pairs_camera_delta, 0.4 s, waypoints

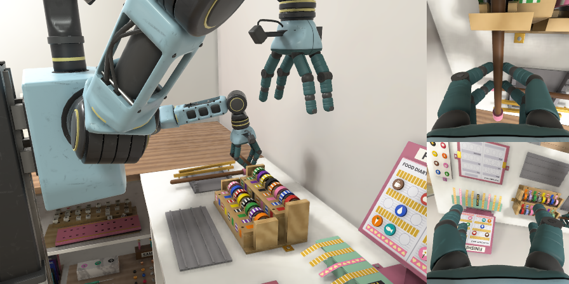R 144 -78 613, 3 95 30, -47 -25 85, 112, tips 19 -66 131, 19 66 131, -19 66 131, -19 -66 131. L 119 71 1193, 19 92 35, -94 28 -21, 10, tips 18 13 131, 19 -13 131, -19 -13 131, -19 13 131. Base. Camera 532, -3 -95 -30

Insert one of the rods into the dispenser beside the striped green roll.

R: position x=+1 y=+1 z=-2 rotation rx=+0.2 ry=+0.0 rz=+0.0 | L: position x=+10 y=+9 z=-33 rotation rx=-0.3 ry=+0.3 rz=+0.2 grip=-10 thumb thumb_x=+0 thumb_y=-15 thumb_z=-6 index index_x=+0 index_y=+25 index_z=-13 middle middle_x=+0 middle_y=+23 middle_z=-12 ring ring_x=+0 ring_y=-23 ring_z=-11 | base forward=+0 left=+0 turn_left=+0.1
